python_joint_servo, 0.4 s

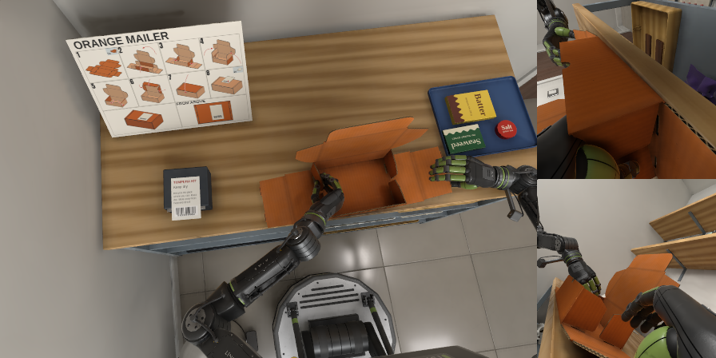R joints 36 52 -47 63 -20 75 75, 487 -249 50, 16 79 -59, 17 57 81, 53, tips 15 13 124, 21 81 125, 4 81 125, -12 82 122, -27 84 109. L joints 36 40 -59 114 17 -41 -38, 523 74 36, 87 9 -49, -4 99 11, 0, tips 16 -41 123, 21 -53 126, 4 -51 125, -12 -49 120, -27 -48 109. Torso joints 437. Base. Camera 309 257 1026, 24 -4 -97, -13 -99 1
right.servo_j([0.625, 0.903, -0.820, 1.098, -0.354, 1.303, 1.306])
right.gripper.move(0.053)
right.move_thumb(0.015, 0.013, 0.124)
right.move_index(0.021, 0.081, 0.125)
right.move_middle(0.004, 0.081, 0.125)
right.move_ring(-0.012, 0.082, 0.122)
right.move_little(-0.027, 0.084, 0.109)
left.servo_j([0.631, 0.689, -1.038, 1.984, 0.302, -0.718, -0.669])
left.gripper.move(0.000)
left.move_thumb(0.016, -0.041, 0.123)
left.move_index(0.021, -0.053, 0.126)
left.move_middle(0.004, -0.051, 0.125)
left.move_ring(-0.012, -0.049, 0.120)
left.move_little(-0.027, -0.048, 0.109)
torso.move(0.437)
base.move(0.000, 0.000, 0.000)

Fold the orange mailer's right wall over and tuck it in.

right.servo_j([0.626, 0.922, -0.809, 1.144, -0.337, 1.282, 1.331])
right.gripper.move(0.054)
right.move_thumb(0.016, 0.013, 0.125)
right.move_little(-0.028, 0.084, 0.109)
left.servo_j([0.610, 0.687, -1.034, 1.976, 0.263, -0.696, -0.668])
left.move_thumb(0.019, -0.079, 0.101)
left.move_index(0.019, -0.024, 0.110)
left.move_middle(0.005, -0.042, 0.120)
left.move_ring(-0.012, -0.047, 0.119)
